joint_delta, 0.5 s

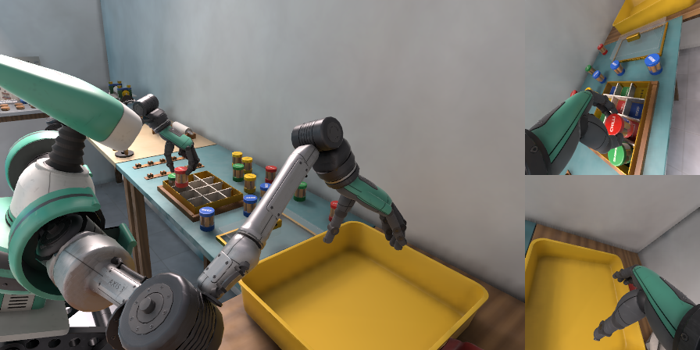R joints 141 80 -86 98 -107 95 -139, 550 -471 189, 0 0 -100, 87 -50 0, 96, tips 15 -12 123, 21 106 124, 4 106 125, -13 107 122, -28 104 102. L joints 131 78 -83 131 100 -71 16, 465 179 103, 0 1 -100, -76 65 1, 36, tips 15 -21 124, 24 -71 125, 6 -72 125, -11 -43 56, -22 -42 51. Torso joints 78. Base. Camera 81 -819 541, 53 75 -39, 83 -56 4

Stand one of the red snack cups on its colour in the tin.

L449525475534443551502486t500490498i500504499m500505499r500500500l500500500 B500500500
